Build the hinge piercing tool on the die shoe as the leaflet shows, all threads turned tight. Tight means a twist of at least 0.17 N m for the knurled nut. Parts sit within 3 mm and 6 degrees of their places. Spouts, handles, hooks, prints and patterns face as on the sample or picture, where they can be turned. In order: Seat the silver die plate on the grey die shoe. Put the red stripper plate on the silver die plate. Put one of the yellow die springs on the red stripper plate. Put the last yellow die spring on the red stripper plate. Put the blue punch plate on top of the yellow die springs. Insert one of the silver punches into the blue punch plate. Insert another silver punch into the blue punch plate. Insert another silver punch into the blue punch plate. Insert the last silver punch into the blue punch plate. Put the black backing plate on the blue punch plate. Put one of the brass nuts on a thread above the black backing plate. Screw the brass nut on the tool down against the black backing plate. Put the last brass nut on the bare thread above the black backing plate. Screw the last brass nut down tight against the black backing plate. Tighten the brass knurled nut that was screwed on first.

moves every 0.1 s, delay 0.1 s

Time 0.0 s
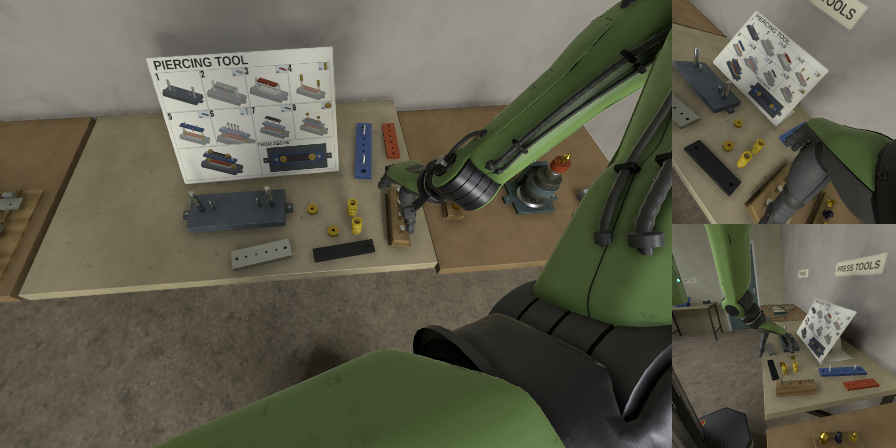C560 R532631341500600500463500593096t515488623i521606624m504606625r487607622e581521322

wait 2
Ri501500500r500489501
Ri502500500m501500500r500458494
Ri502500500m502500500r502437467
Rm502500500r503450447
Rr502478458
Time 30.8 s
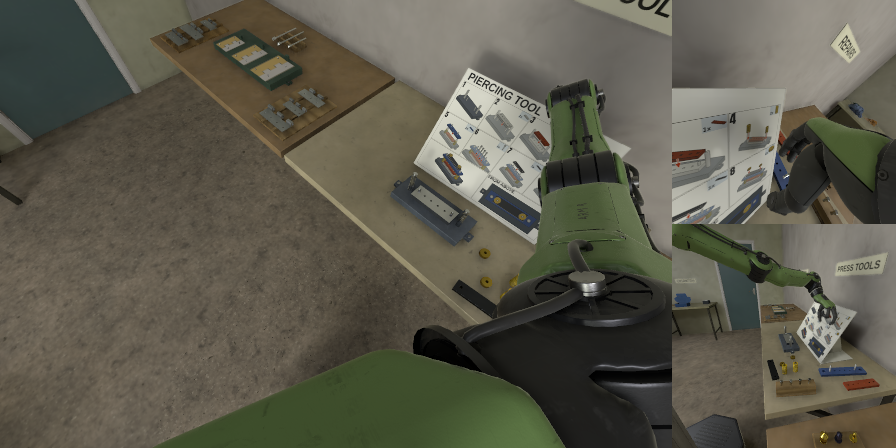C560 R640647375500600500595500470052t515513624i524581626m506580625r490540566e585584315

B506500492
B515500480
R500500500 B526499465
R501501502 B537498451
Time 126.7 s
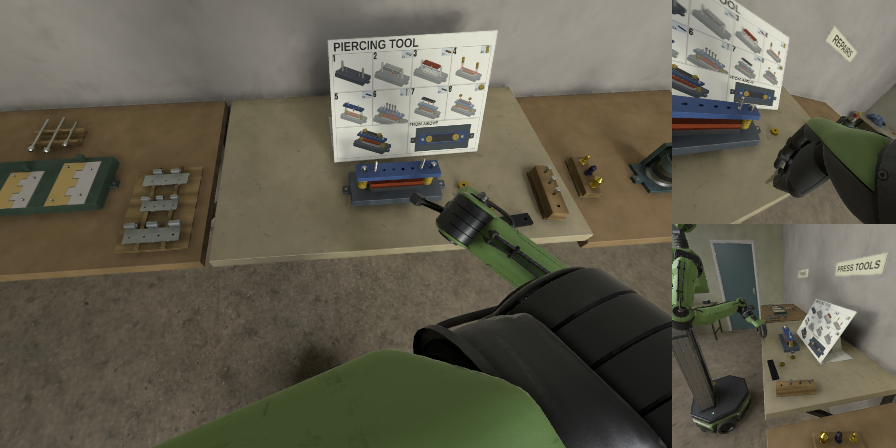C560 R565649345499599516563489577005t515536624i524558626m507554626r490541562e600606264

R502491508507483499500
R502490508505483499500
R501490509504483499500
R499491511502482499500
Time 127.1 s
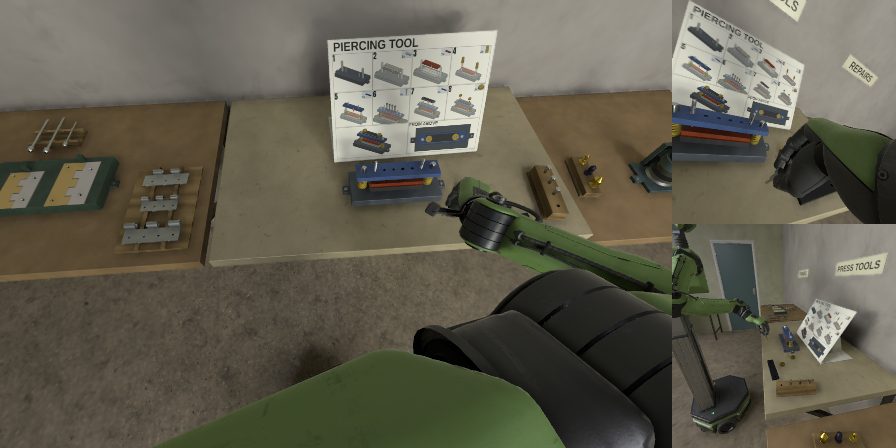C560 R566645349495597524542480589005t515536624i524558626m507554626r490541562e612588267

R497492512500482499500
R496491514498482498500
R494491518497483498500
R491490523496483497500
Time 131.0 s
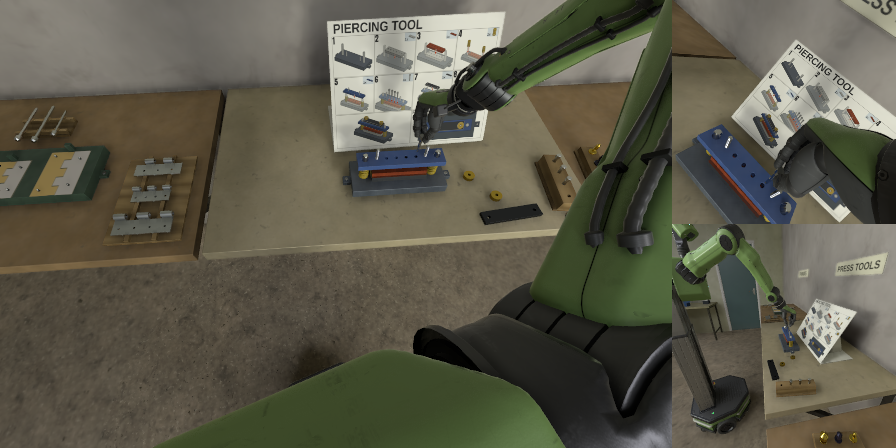C560 R551627387499600499468501595005t515536624i524558626m507554626r490541562e578521324

hold
hold
R500504500e501505500
R500512500e501513500
R500521500e499520501
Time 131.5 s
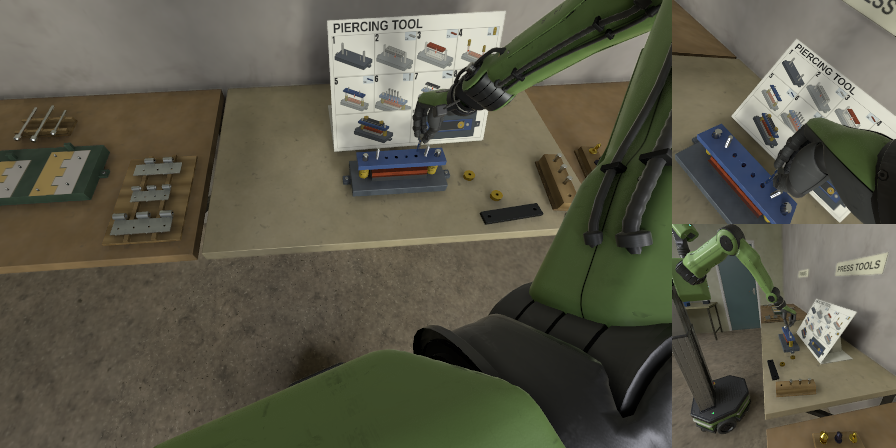C560 R551627387499600499468501595005t515536624i524558626m507554626r490541562e577520325

R500526500e498523502
R500526501e498524502
R500522500e500522500
R499515500e503518498
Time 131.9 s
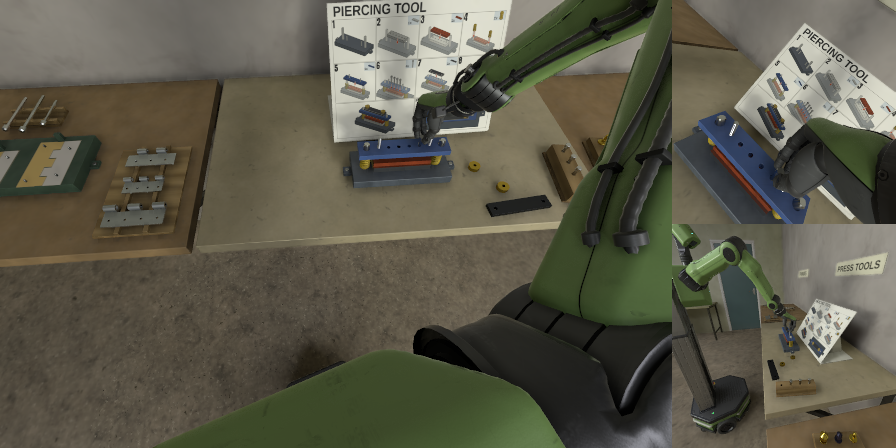C560 R551628387500600498468501595005t515536624i524558626m507554626r490541562e577520325

Re502509498
hold
R500500499500500500500
hold
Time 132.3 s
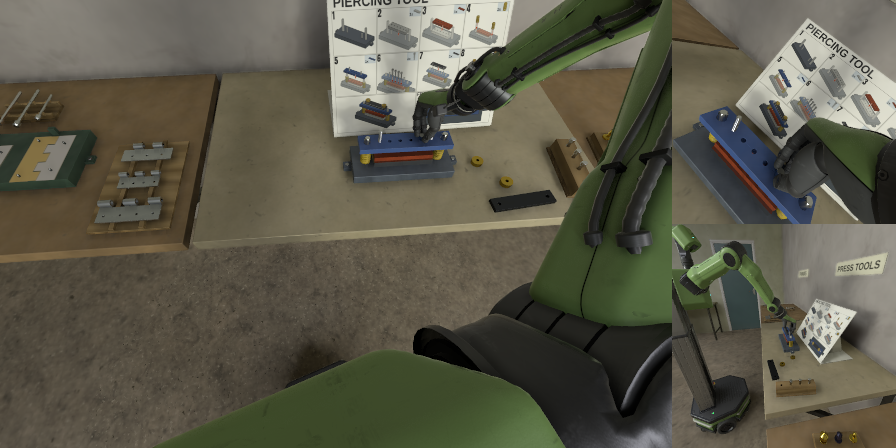C560 R551627387499600499468501595005t515536624i524557626m507554625r490541562e577521324

hold
Rt500502499i500498499
Rt500501500i500499500m500499500
Rt500499500i500501500m500501500
Rt500498500i500503500m500503500
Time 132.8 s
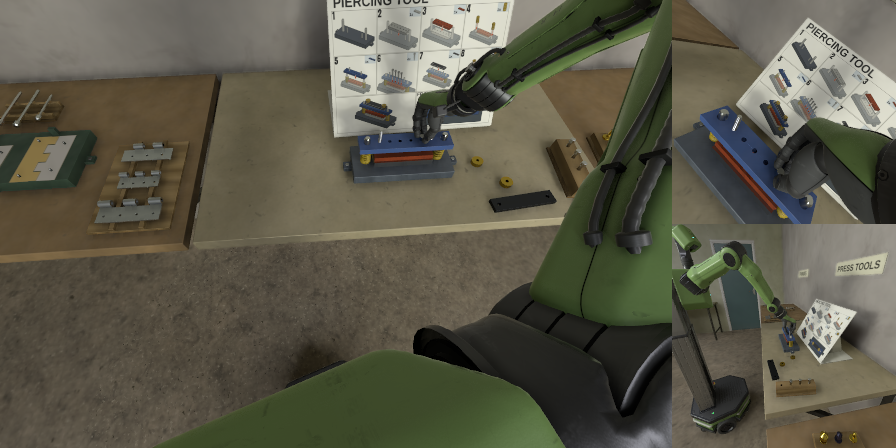C560 R551627387499600499468501595005t515535624i524558626m507554626r490541562e578521324

Rt500497500i500504500m500504500
Rt500496500i500505500m500506500
Rt500494500i500506500m500510500r500500502
Rt500496500i500506500m500508500r500500503
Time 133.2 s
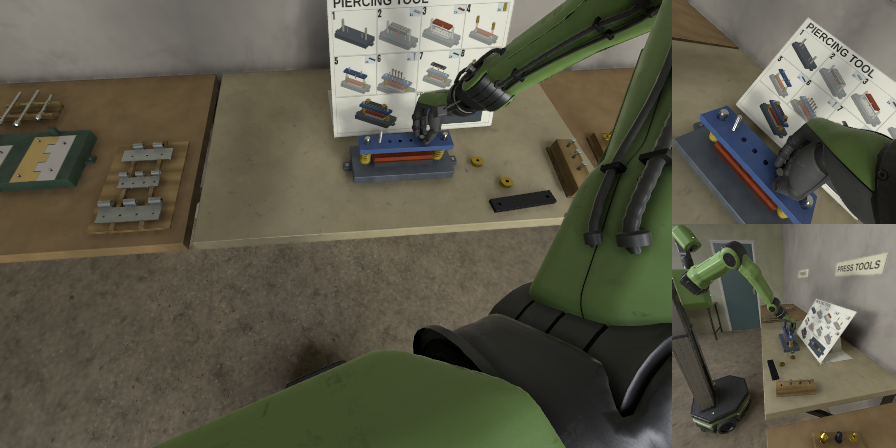C560 R551627387499600499468501595012t515532625i524561626m507558626r490541562e578521324

Ri500503500
Rr500500502
Ri500499500
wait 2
R500494500500497501500
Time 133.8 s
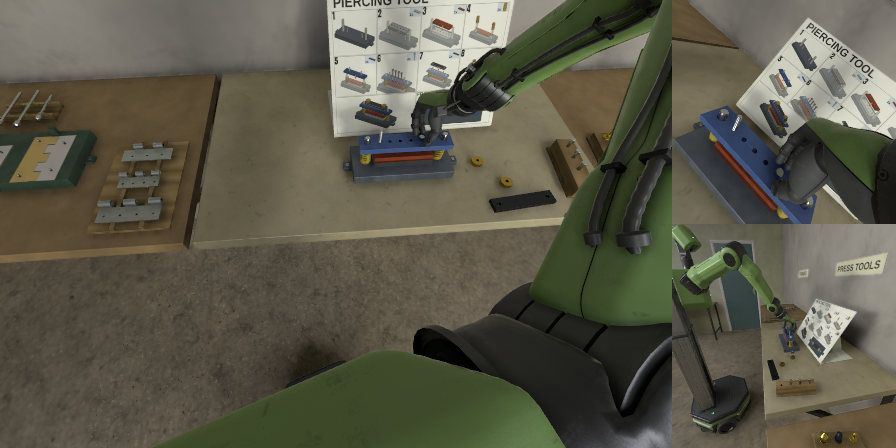C560 R551627387499600499468501595022t515528625i524566626m507566626r490540566e578521324

R500486501500494502500
R501476501500491504500
R504471501500489506500
R519473505500490507500
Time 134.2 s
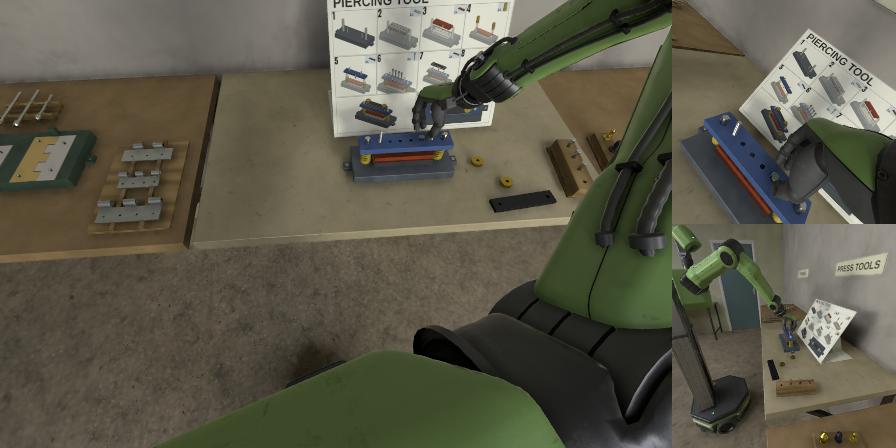C560 R551620387495600498459500591022t515528625i524565626m507566626r490540566e584519320

R537481508500493506500
R549494509499498504500
R553504508498502501500
R554509507498505499500
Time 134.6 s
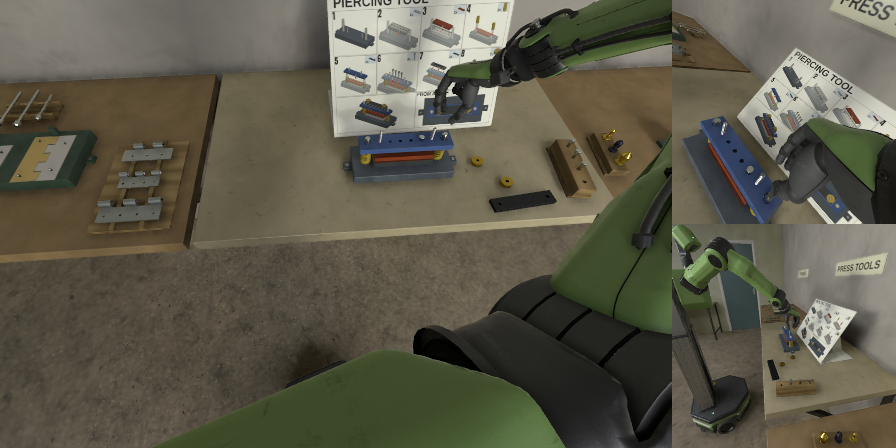C560 R567614391488599497452497588022t515528625i524565626m507566626r490540566e594525314

R553509505499507498500
R554509502500509497500
R555509499500510497500
R554509495499510498500
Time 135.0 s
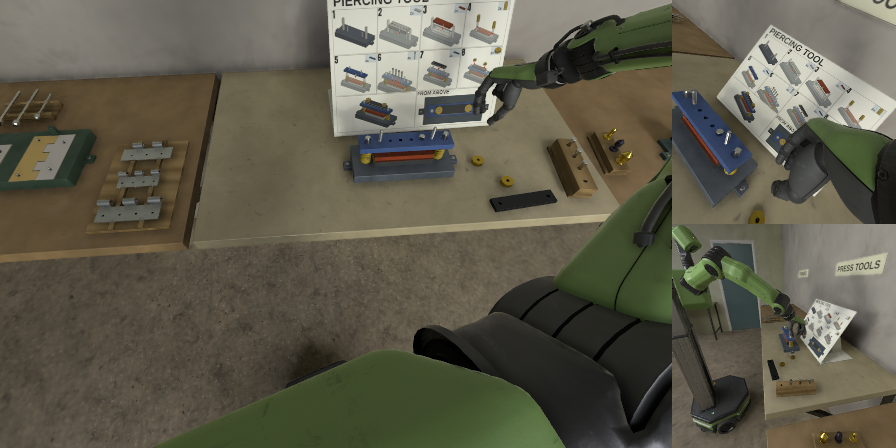C560 R590618392490599497462499593022t515528625i524565626m507566626r490540566e599532312

R553510492499509498500
R553510489499509498500
R552511485499509498500
R551511482499510498500
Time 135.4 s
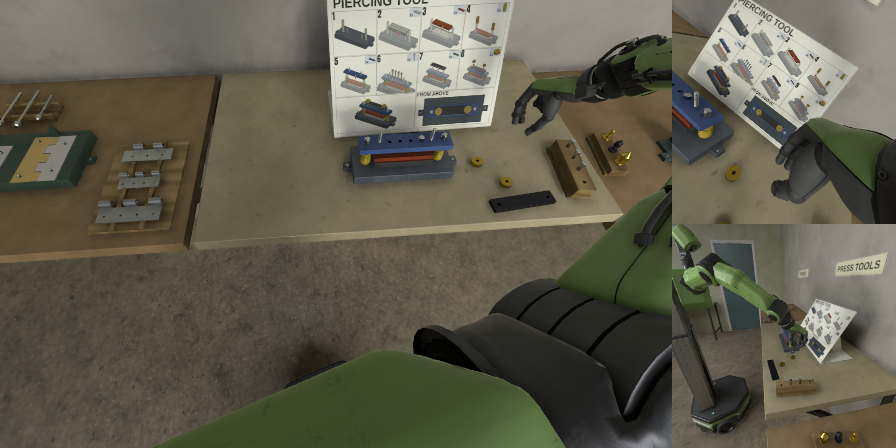C560 R610621389492600497474501596022t515528625i524565626m507566626r490540566e603537309

R550510480500511498500
R549510479500512497500
R548510480500513496500
R541508484501513496500
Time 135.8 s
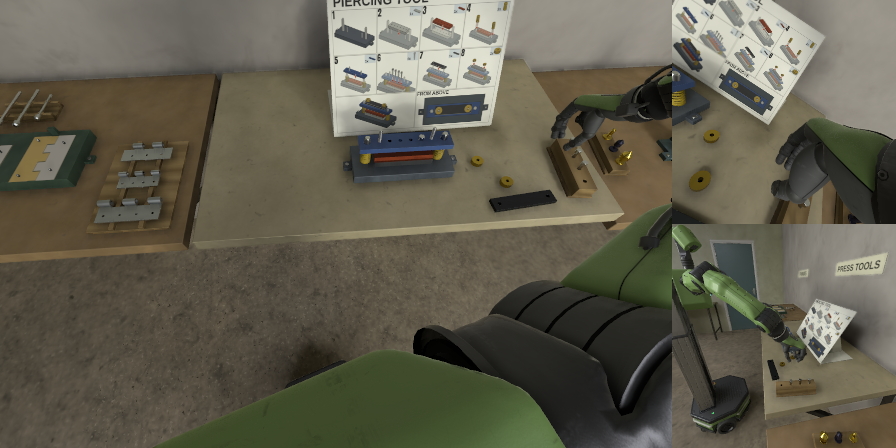C560 R634626380495600497492502600022t515528625i524565626m507566626r490540566e608545302

R532505489502511496500
R521503494501508496500
R511502497501505497500
R504500500
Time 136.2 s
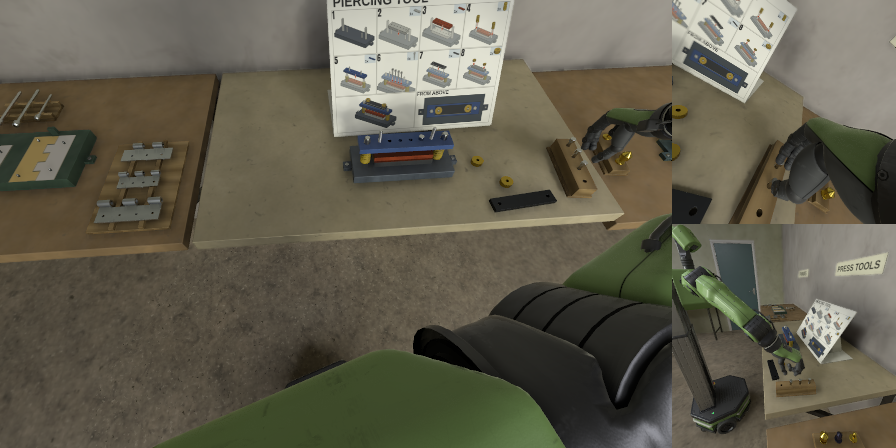C560 R646628376499600500505501600022t515528625i524565626m507566626r490540566e610547300

R501500500500501500500
hold
hold
R499499501
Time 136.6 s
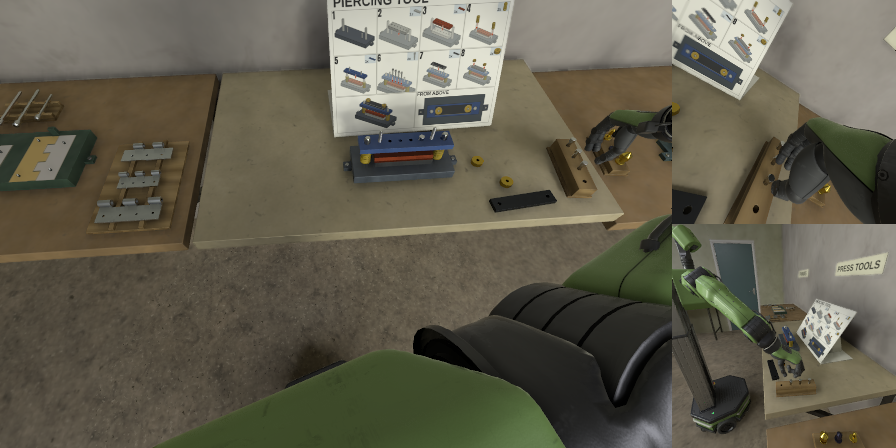C560 R648629375500600500508500600022t515528625i524565626m507566626r490540566e610547300

R498500500
hold
hold
R500500500
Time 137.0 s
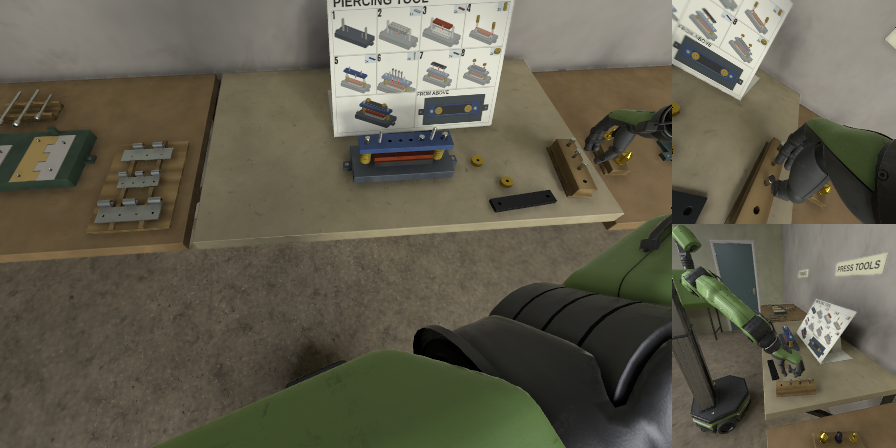C560 R647629376500600500508500600022t515528625i524565626m507566626r490540566e610547300

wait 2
R500505500e500505500
R500513500e500513500
R500519500e500519500
R500519501e500519500
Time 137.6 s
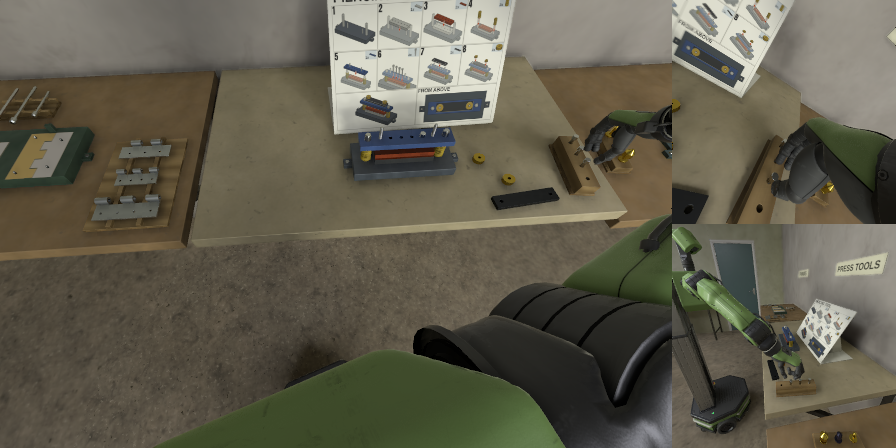C560 R647629376500600500508500600022t515528625i524565626m507566626r490540566e610546300

R500514501e500514500
hold
hold
R499499499
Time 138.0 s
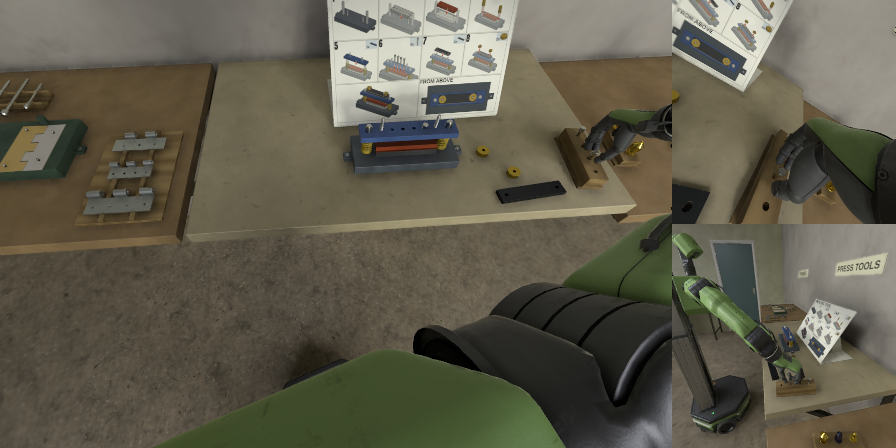C560 R647629376500600500508500600022t515528625i524565626m507566626r490540566e610547300

hold
hold
Rt500506500i500493500m500494500
hold
Rt500506500i500493500m500494500
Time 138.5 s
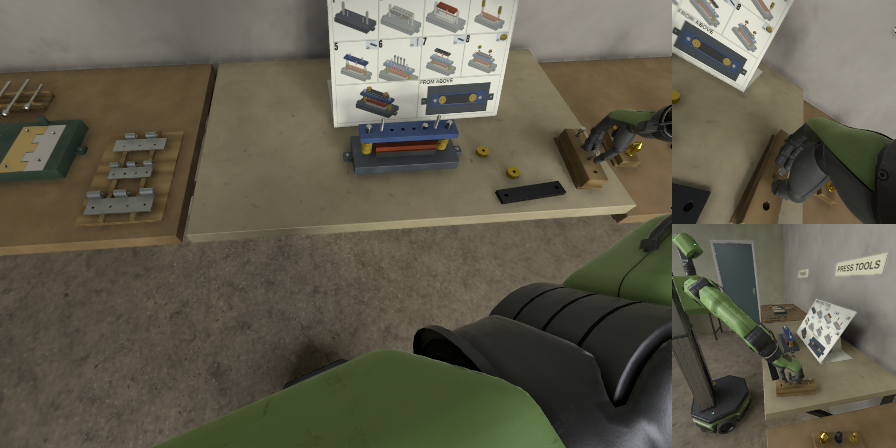C560 R647629376500600500508500600017t515531625i524562626m507563626r490540566e610547300

Rt500505500i500493500m500494500
Rt500505500i500493500m500494500
Rt500505499i499493499m500494499
Ri499497499m499498499
